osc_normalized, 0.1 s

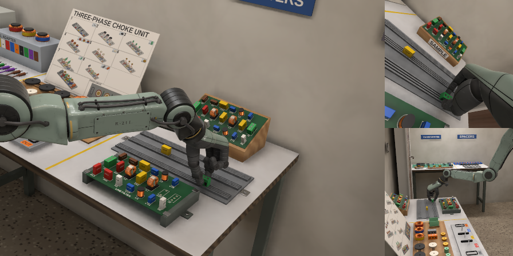R 704 26 35, 9 -11 -99, 91 41 4, 4, tips 20 39 148, 22 72 150, 8 52 89, -13 49 79. Base. Camera 213 -753 628, 44 78 -45, 89 -43 12

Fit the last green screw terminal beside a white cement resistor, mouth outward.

[0.001, 0.000, 0.004, 0.000, 0.000, 0.000, 0.95, 0.000, 0.012, -0.005, 0.000, -0.010, -0.005, 0.000, 0.000, 0.000, 0.000, 0.000, 0.000, 0.000, 0.000, 0.000]
